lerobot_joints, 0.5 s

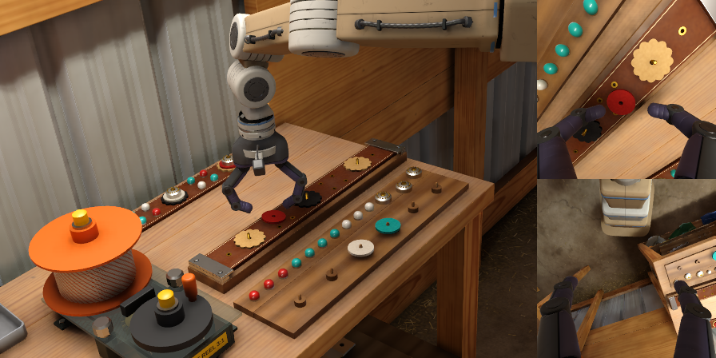R joints 136 -11 -98 92 -70 44 107, 284 16 304, 0 0 -100, 0 100 0, 126, tips 0 -74 146, 0 74 147. L joints 94 54 -122 58 -66 16 -13, 405 553 50, 0 0 -100, 34 94 0, 51, tips 0 34 132, 0 -34 133. Torso joints 580. Base. Camera -618 887 717, 83 -28 -49, -37 -92 -11
{"right_j1.pos": 135.6, "right_j2.pos": -10.7, "right_j3.pos": -98.4, "right_j4.pos": 91.6, "right_j5.pos": -69.6, "right_j6.pos": 43.6, "right_j7.pos": 107.0, "right_grip.pos": 100, "right_thumb_x.pos": 0.0, "right_thumb_y.pos": -74.4, "right_thumb_z.pos": 146.1, "right_index_x.pos": 0.0, "right_index_y.pos": 73.6, "right_index_z.pos": 146.7, "left_j1.pos": 94.2, "left_j2.pos": 53.9, "left_j3.pos": -121.5, "left_j4.pos": 57.7, "left_j5.pos": -66.5, "left_j6.pos": 16.5, "left_j7.pos": -13.2, "left_grip.pos": 40, "left_thumb_x.pos": 0.0, "left_thumb_y.pos": 34.0, "left_thumb_z.pos": 131.8, "left_index_x.pos": 0.0, "left_index_y.pos": -33.7, "left_index_z.pos": 133.3, "t1.pos": 579.8, "forward.pos": 0.0, "left.pos": 0.0, "turn_left.pos": 0.0}

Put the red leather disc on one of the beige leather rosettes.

{"right_j1.pos": 135.6, "right_j2.pos": -10.7, "right_j3.pos": -98.4, "right_j4.pos": 91.6, "right_j5.pos": -69.6, "right_j6.pos": 43.6, "right_j7.pos": 107.0, "right_grip.pos": 100, "right_thumb_x.pos": 0.0, "right_thumb_y.pos": -74.4, "right_thumb_z.pos": 146.1, "right_index_x.pos": 0.0, "right_index_y.pos": 73.6, "right_index_z.pos": 146.7, "left_j1.pos": 91.4, "left_j2.pos": 54.3, "left_j3.pos": -118.0, "left_j4.pos": 59.2, "left_j5.pos": -66.4, "left_j6.pos": 13.9, "left_j7.pos": -2.7, "left_grip.pos": 40, "left_thumb_x.pos": 0.0, "left_thumb_y.pos": 34.1, "left_thumb_z.pos": 131.8, "left_index_x.pos": 0.0, "left_index_y.pos": -32.7, "left_index_z.pos": 132.3, "t1.pos": 579.8, "forward.pos": 0.0, "left.pos": 0.0, "turn_left.pos": 0.0}
